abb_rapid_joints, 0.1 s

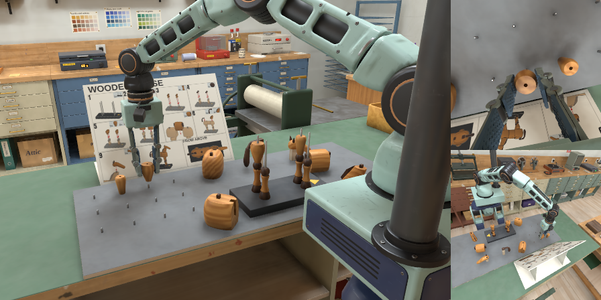R joints -18 60 24 63 -24 61 42, 587 322 75, 0 0 -100, 0 100 0, 34. Torso joints 430. Base. Camera -340 495 479, 85 -37 -37, -41 -91 -2
MoveAbsJ [-17.9,60.4,23.9,62.7,-23.5,61.1,42.2], vmax, fine, tool0;
g_MoveTo 34.3;
Set_torso [430.4];
Set_base [0.0,0.0,0.0];

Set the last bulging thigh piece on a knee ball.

MoveAbsJ [-15.0,52.8,24.8,71.8,-22.4,60.0,42.3], vmax, fine, tool0;
g_MoveTo 25.7;
Set_base [0.1,0.0,0.0];
